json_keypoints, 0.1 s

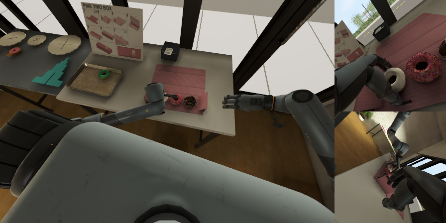R 477 -198 99, 30 37 -88, -26 92 29, 41, tips 16 18 123, 26 76 125, 6 76 124, -15 76 121. L 463 182 26, 1 0 -100, -94 -33 -1, 89, tips 16 6 124, 28 -99 125, 6 -99 125, -13 -41 67. Base. Head 19 64. Camera 109 20 612, 41 14 -90, 32 -95 0
{"right": {"points": [441.1, -241.9, 204.2, 485.3, -226.0, 89.6, 469.3, -169.7, 107.6], "thumb": [16.4, 17.9, 122.9], "index": [26.2, 75.6, 124.5], "middle": [5.6, 75.6, 124.2], "ring": [-15.1, 75.5, 121.1]}, "left": {"points": [462.2, 181.8, 145.7, 411.7, 163.8, 25.3, 514.3, 200.3, 26.1], "thumb": [16.4, 6.1, 123.7], "index": [28.4, -99.5, 125.0], "middle": [5.6, -99.3, 125.0], "ring": [-13.1, -40.7, 66.6]}, "base": [0.0, 0.0, 0.000], "head": [0.329, 1.119]}

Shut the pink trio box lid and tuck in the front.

{"right": {"points": [438.6, -228.1, 204.0, 481.7, -208.6, 90.6, 467.8, -159.5, 106.3], "thumb": [17.3, 21.6, 122.9], "index": [26.2, 71.0, 124.5], "middle": [5.6, 72.1, 124.2], "ring": [-15.2, 71.1, 121.1]}, "left": {"points": [467.0, 180.2, 182.6, 415.6, 161.9, 62.2, 520.1, 199.0, 63.0], "thumb": [16.5, 7.1, 123.7], "index": [28.3, -100.2, 125.0], "middle": [5.6, -100.5, 125.0], "ring": [-13.2, -40.7, 66.7]}}
